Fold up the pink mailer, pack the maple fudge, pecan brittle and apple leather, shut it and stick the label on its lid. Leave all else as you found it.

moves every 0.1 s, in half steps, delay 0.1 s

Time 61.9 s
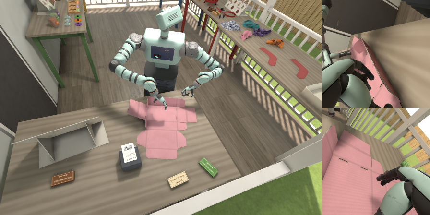C552 R514733437499600500584501446081t513485601i518590604m504591605e428683485 L569736466500591459600502504033t513493597i513432591m505464562e641712530

R511586495t500499499i500499500m500499500 L501548520465504497500t500497495
R498578501t500503501 L502558495470502499500t500497498
R496560502i500502499 L499562471478500500500t500498501i500504500e448558535
R498544501 L499542476488500499500t500501500i500501500
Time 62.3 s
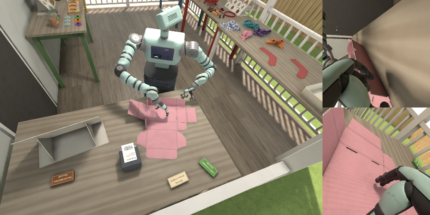C552 R517751435498600501586502449081t513488602i518585605m504589605e437696484 L570750465500577437600502501029t513490592i513433591m505464562e630729552

R499530503500500500500 L498514492t500499499i500501500
R497518504 Lt500499498i500498500
Ri500504499m500501502
R498516501i500505498
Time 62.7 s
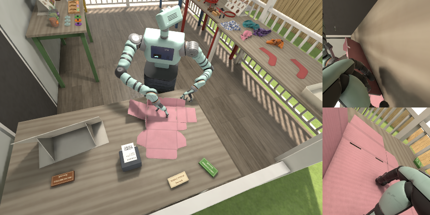C552 R517753435500600499586499449081t513489603i517586605m503590603e437698485 L569752464500576435600501501028t513489591i513433591m505464562e629731552

hold
Ri500504498
Ri500503499m500500503
Ri500502499 L501500497
L502500495
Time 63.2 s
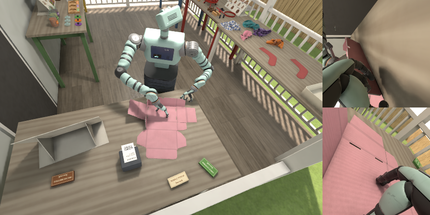C552 R517753435501600499586498449081t513489603i517589604m503589605e436698485 L569752464500576435600501501028t513489591i513432591m505464562e629731552

Rm500501502
hold
hold
L505496470504500500500
